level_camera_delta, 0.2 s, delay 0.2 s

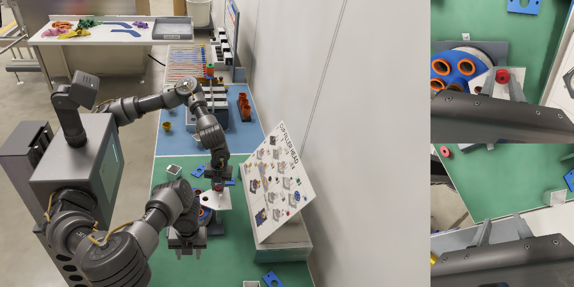R -58 851 476, 0 100 0, 100 0 3, 48. L 39 933 831, 0 100 0, 99 0 -15, 27. Base. Camera 1869, 2 64 77, 100 -3 0

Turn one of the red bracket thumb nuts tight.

R500500500 L500500500500608500473 B500500500
